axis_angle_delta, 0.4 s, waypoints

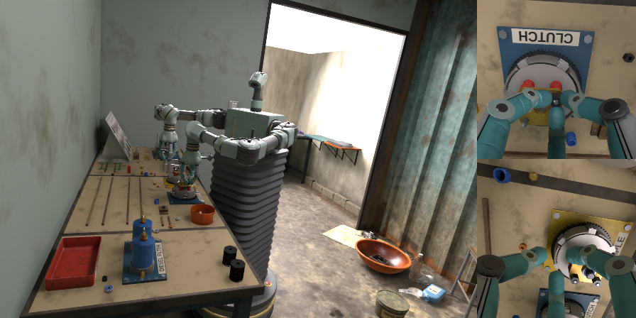R 350 -311 132, 0 1 -100, -57 82 1, 23, tips 0 -20 147, 17 10 147, -17 10 147. L 437 -52 96, 0 0 -100, 3 100 0, 10, tips 0 13 147, 12 -7 147, -10 -6 148. Base. Camera 1381 847 550, -80 -55 -24, -58 80 13

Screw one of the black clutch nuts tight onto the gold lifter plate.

right position: 0.0 0.0 0.0; thumb: 0.0 0.0 0.0; index: 0.0 0.0 0.0; middle: 0.0 0.0 0.0
left position: 0.0 0.1 -0.1; rotation: 0.02 0.02 -1.00 3.0; gripper: 0.0; thumb: 0.0 -1.3 -0.7; index: -1.7 1.0 -1.0; middle: 1.6 0.9 -1.1
base: 0.0 0.0 0.0
